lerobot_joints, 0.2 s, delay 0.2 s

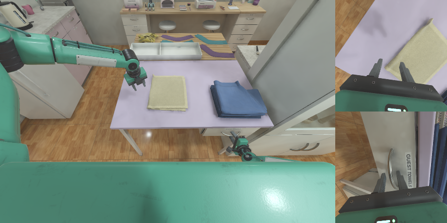R joints 15 70 -81 103 -57 -47 42, 435 -436 731, 88 0 -48, 48 1 88, 30. L joints 102 31 -122 94 88 -58 -86, 656 170 969, 20 1 -98, 49 -87 10, 50. Torso joints 711. Base. Head 0 56. Camera 126 -2 1490, 55 0 -83, 0 -100 0
{"right_j1.pos": 14.8, "right_j2.pos": 70.2, "right_j3.pos": -80.7, "right_j4.pos": 103.3, "right_j5.pos": -57.2, "right_j6.pos": -47.0, "right_j7.pos": 42.0, "right_grip.pos": 28, "left_j1.pos": 102.3, "left_j2.pos": 31.0, "left_j3.pos": -122.3, "left_j4.pos": 94.0, "left_j5.pos": 87.7, "left_j6.pos": -58.2, "left_j7.pos": -86.5, "left_grip.pos": 46, "t1.pos": 711.5, "forward.pos": 0.0, "left.pos": 0.0, "turn_left.pos": 0.0, "pan.pos": 0.0, "tilt.pos": 56.2}

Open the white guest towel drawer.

{"right_j1.pos": 14.8, "right_j2.pos": 70.1, "right_j3.pos": -80.7, "right_j4.pos": 103.3, "right_j5.pos": -57.0, "right_j6.pos": -46.9, "right_j7.pos": 42.0, "right_grip.pos": 0, "left_j1.pos": 102.3, "left_j2.pos": 31.0, "left_j3.pos": -122.3, "left_j4.pos": 94.0, "left_j5.pos": 87.7, "left_j6.pos": -58.2, "left_j7.pos": -86.5, "left_grip.pos": 46, "t1.pos": 711.5, "forward.pos": -0.1, "left.pos": 0.0, "turn_left.pos": 0.0, "pan.pos": 0.0, "tilt.pos": 56.2}
